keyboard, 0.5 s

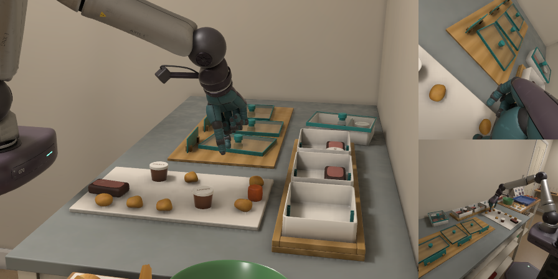R 35 369 1150, 15 97 -17, 20 13 97, 34, tips 15 13 124, 15 80 125, 7 44 74, -10 40 66, -21 39 59. Base. Camera 1322, 0 30 96, 100 0 0

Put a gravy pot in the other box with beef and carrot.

> a76 f2 w20 i5 q19 l4 x1
